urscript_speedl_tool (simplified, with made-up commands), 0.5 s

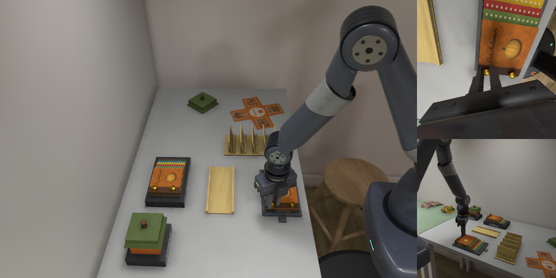R 155 821 635, 0 100 0, 94 0 35, 16. Base. Camera 869, -3 66 75, 100 5 0

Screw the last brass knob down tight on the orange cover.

speedl(in_tool([-0.001, 0.001, 0.001, 0.00, 0.00, 1.92]), a=5)
rq_move(254)
set_base([0.000, 0.000, 0.000])
